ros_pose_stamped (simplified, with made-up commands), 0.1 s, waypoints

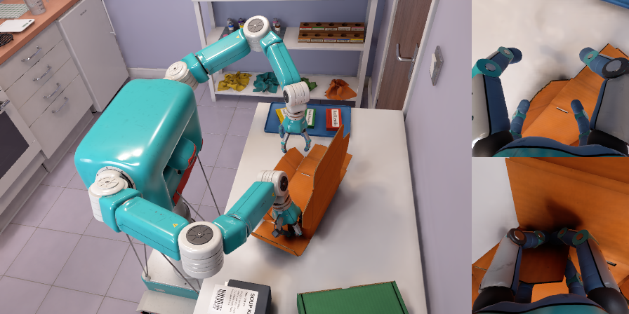R 514 -133 14, 30 -4 -95, -61 76 -23, 5, tips 0 -10 121, 8 0 119, 0 8 120, -6 0 119. L 464 209 59, -3 2 -100, 50 87 0, 92, tips 0 53 123, 52 0 123, 0 -52 123, -52 0 123. Base. Camera 592 -751 973, -25 66 -71, 96 24 -11
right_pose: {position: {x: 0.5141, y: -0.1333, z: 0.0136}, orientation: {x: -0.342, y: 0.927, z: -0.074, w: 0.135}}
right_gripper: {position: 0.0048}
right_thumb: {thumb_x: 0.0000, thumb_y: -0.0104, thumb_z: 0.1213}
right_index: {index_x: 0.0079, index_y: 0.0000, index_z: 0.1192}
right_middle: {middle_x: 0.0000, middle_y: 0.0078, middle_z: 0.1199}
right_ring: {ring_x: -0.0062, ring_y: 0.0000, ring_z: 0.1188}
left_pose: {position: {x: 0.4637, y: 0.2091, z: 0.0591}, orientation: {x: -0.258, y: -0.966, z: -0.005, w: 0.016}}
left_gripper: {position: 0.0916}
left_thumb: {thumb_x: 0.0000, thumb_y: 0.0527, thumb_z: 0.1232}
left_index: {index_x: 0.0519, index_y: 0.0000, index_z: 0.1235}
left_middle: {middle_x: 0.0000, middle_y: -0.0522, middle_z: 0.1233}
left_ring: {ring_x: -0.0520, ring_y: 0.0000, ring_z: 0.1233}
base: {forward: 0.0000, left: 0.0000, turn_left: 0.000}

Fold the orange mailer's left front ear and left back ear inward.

right_pose: {position: {x: 0.5122, y: -0.1335, z: 0.0102}, orientation: {x: -0.346, y: 0.926, z: -0.073, w: 0.133}}
right_gripper: {position: 0.0000}
right_thumb: {thumb_x: 0.0000, thumb_y: 0.0016, thumb_z: 0.1138}
right_index: {index_x: -0.0059, index_y: 0.0000, index_z: 0.1104}
right_middle: {middle_x: 0.0000, middle_y: -0.0073, middle_z: 0.1101}
right_ring: {ring_x: 0.0060, ring_y: 0.0000, ring_z: 0.1110}
left_pose: {position: {x: 0.4783, y: 0.1922, z: 0.0891}, orientation: {x: -0.257, y: -0.966, z: -0.005, w: 0.017}}
left_gripper: {position: 0.0877}
left_thumb: {thumb_x: 0.0000, thumb_y: 0.0497, thumb_z: 0.1232}
left_index: {index_x: 0.0499, index_y: 0.0000, index_z: 0.1235}
left_middle: {middle_x: 0.0000, middle_y: -0.0492, middle_z: 0.1233}
left_ring: {ring_x: -0.0490, ring_y: 0.0000, ring_z: 0.1233}
base: {forward: 0.0005, left: 0.0000, turn_left: 0.000}
